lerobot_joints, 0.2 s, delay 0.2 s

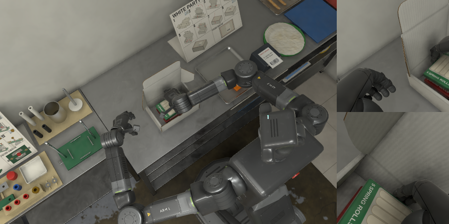R joints 80 0 -96 78 43 -83 86, 511 86 893, -1 -9 -100, 100 -4 -1, 96, tips 14 -5 125, 21 105 124, 4 106 125, -12 104 121, -28 107 100. L joints 51 68 -43 97 95 -61 3, 488 314 1003, -10 -33 -94, -93 38 -4, 64, tips 15 -7 124, 21 -86 125, 4 -86 126, -12 -86 121, -28 -89 109. Torso joints 325. Base. Camera -43 423 2261, 36 -20 -91, -58 -81 -5
{"right_j1.pos": 79.5, "right_j2.pos": -0.4, "right_j3.pos": -96.2, "right_j4.pos": 78.2, "right_j5.pos": 42.6, "right_j6.pos": -82.7, "right_j7.pos": 85.6, "right_grip.pos": 100, "right_thumb_x.pos": 14.1, "right_thumb_y.pos": -5.4, "right_thumb_z.pos": 124.8, "right_index_x.pos": 21.2, "right_index_y.pos": 105.3, "right_index_z.pos": 124.4, "right_middle_x.pos": 4.4, "right_middle_y.pos": 105.7, "right_middle_z.pos": 125.1, "right_ring_x.pos": -12.3, "right_ring_y.pos": 103.7, "right_ring_z.pos": 121.1, "right_little_x.pos": -27.8, "right_little_y.pos": 107.4, "right_little_z.pos": 99.9, "left_j1.pos": 51.1, "left_j2.pos": 67.6, "left_j3.pos": -42.9, "left_j4.pos": 96.8, "left_j5.pos": 95.0, "left_j6.pos": -61.1, "left_j7.pos": 3.1, "left_grip.pos": 66, "left_thumb_x.pos": 15.1, "left_thumb_y.pos": -7.3, "left_thumb_z.pos": 124.4, "left_index_x.pos": 20.7, "left_index_y.pos": -85.9, "left_index_z.pos": 125.5, "left_middle_x.pos": 3.8, "left_middle_y.pos": -86.3, "left_middle_z.pos": 125.5, "left_ring_x.pos": -12.3, "left_ring_y.pos": -86.4, "left_ring_z.pos": 121.5, "left_little_x.pos": -27.9, "left_little_y.pos": -88.5, "left_little_z.pos": 109.4, "t1.pos": 324.6, "forward.pos": 0.0, "left.pos": 0.0, "turn_left.pos": 0.0}

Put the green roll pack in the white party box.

{"right_j1.pos": 77.9, "right_j2.pos": -1.0, "right_j3.pos": -98.6, "right_j4.pos": 76.4, "right_j5.pos": 41.3, "right_j6.pos": -80.1, "right_j7.pos": 86.9, "right_grip.pos": 84, "right_thumb_x.pos": 13.2, "right_thumb_y.pos": 6.4, "right_thumb_z.pos": 126.5, "right_index_x.pos": 20.2, "right_index_y.pos": 101.8, "right_index_z.pos": 125.8, "right_middle_x.pos": 4.6, "right_middle_y.pos": 100.0, "right_middle_z.pos": 125.8, "right_ring_x.pos": -12.6, "right_ring_y.pos": 103.8, "right_ring_z.pos": 121.1, "right_little_x.pos": -27.8, "right_little_y.pos": 106.9, "right_little_z.pos": 100.5, "left_j1.pos": 51.2, "left_j2.pos": 67.6, "left_j3.pos": -42.8, "left_j4.pos": 96.8, "left_j5.pos": 95.0, "left_j6.pos": -61.2, "left_j7.pos": 3.2, "left_grip.pos": 67, "left_thumb_x.pos": 15.6, "left_thumb_y.pos": -7.5, "left_thumb_z.pos": 124.4, "left_index_x.pos": 20.7, "left_index_y.pos": -86.1, "left_index_z.pos": 125.5, "left_middle_x.pos": 3.8, "left_middle_y.pos": -86.1, "left_middle_z.pos": 125.5, "left_ring_x.pos": -12.3, "left_ring_y.pos": -86.6, "left_ring_z.pos": 121.5, "left_little_x.pos": -27.8, "left_little_y.pos": -88.5, "left_little_z.pos": 109.4, "t1.pos": 324.0, "forward.pos": 0.0, "left.pos": 0.0, "turn_left.pos": 0.0}
